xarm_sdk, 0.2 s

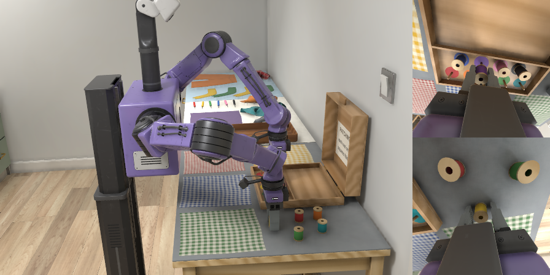R 415 -240 17, 1 0 -100, 0 -100 0, 42. L 473 48 63, 0 0 -100, 0 -100 0, 27. Base. Camera 230 -1493 762, -1 94 -34, 100 -1 -5
right.set_servo_cartesian([415.2, -240.4, 16.5, 179.9, -0.5, -0.1])
right.set_gripper_position(382)
left.set_servo_cartesian([473.5, 48.1, 63.1, -179.9, 0.3, 0.1])
left.set_gripper_position(244)
base.move(0.0, 0.0, 0.0)

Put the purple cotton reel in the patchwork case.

right.set_servo_cartesian([414.9, -240.1, 16.5, 179.9, -0.5, -0.1])
left.set_servo_cartesian([473.6, 48.0, 54.9, -179.9, 0.2, 0.1])
left.set_gripper_position(200)
base.move(-0.2, 0.0, 0.0)
